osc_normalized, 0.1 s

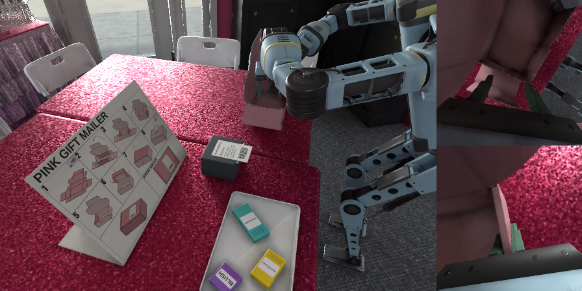R 544 -104 19, 42 3 -91, 12 -99 2, 10. L 496 121 130, -1 -9 -100, -94 -33 4, 67. Base. Camera 299 1027 669, 31 -69 -66, -91 -40 -1

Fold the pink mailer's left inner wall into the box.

[-0.002, 0.001, 0.013, 0.000, 0.000, 0.000, 0.85, -0.009, 0.033, 0.035, -0.057, 0.021, 0.142, -0.16, 0.000, 0.000, 0.000]
